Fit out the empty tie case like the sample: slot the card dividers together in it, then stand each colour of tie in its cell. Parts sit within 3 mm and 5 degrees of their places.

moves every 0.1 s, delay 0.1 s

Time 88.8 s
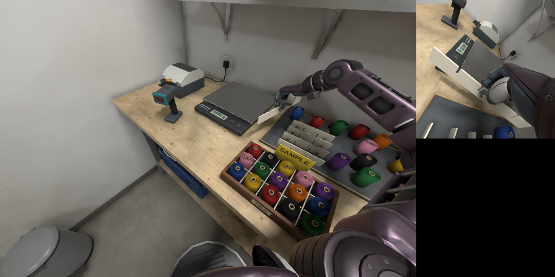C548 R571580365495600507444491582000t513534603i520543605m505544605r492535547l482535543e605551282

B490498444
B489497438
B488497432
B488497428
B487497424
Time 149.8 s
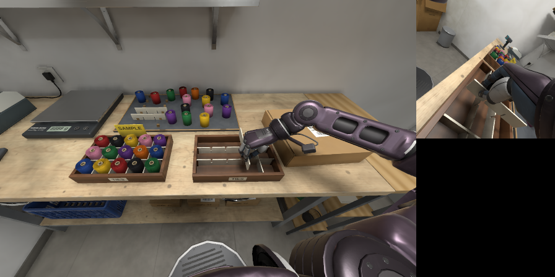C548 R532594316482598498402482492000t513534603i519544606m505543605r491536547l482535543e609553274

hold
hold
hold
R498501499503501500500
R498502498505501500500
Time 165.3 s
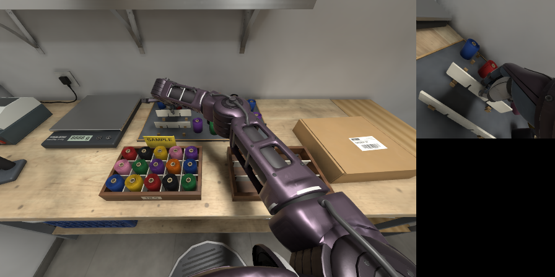C548 R459598387500600509499491600000t513536604i521545605m505545605r492533550l482534545e514555319

R515468483500490499500e537480509
R525479476500486500500r500501498l500501499e557480508
R532491470499483500500e561485505
R533498467499481500500e562492500
R532500467499481500500e557498496
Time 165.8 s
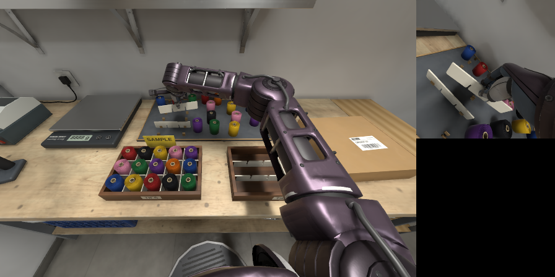C548 R470585376498600509477491597000t513536604i521545605m505545605r492534548l482535543e535545322

R531501467499481500500r500501499e554501492
R532500467499481500500
R532500468499481500500
R532500468499481500500
R531500468499481500500
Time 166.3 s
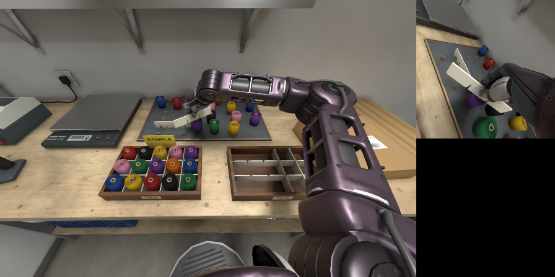C548 R487585359495600508445491583000t513536604i521545605m505545605r492535547l482535543e564545317

R532500467500480500500
R532501467500480500500
R531501468499481499500
R531500468499481499500
R531500467499481500500
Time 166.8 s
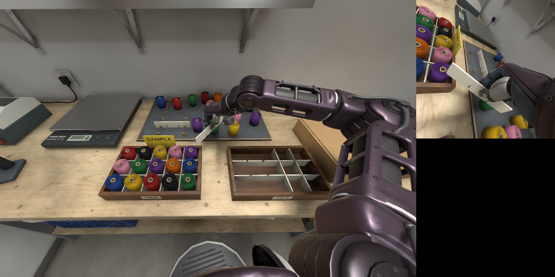C548 R504585343494600506419491558000t513536604i521545605m505545605r492535547l482535543e587548304

R532501467499481500500
R532501468499481500500
R531500469499481500500
R531500469499480500500
R531501469499481500500
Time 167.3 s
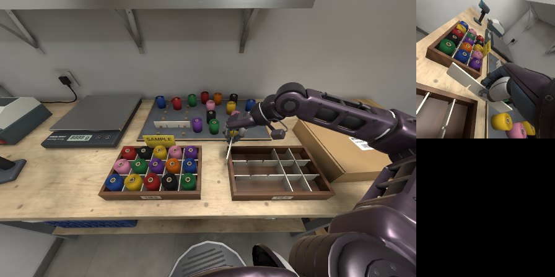C548 R520585327492600504405491530000t513536604i521545605m505545605r492535547l482535543e602551287

R530503469499482500500
R525507474500484500500
R518512481500488499500
R510514489499493499500
R504512496
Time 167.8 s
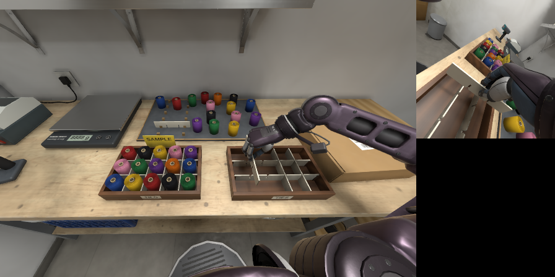C548 R535589312491600501400491499000t513536604i521545605m505545605r492535547l482535543e610552271

R500509500
R499506500
R499504500
R499503500
hold
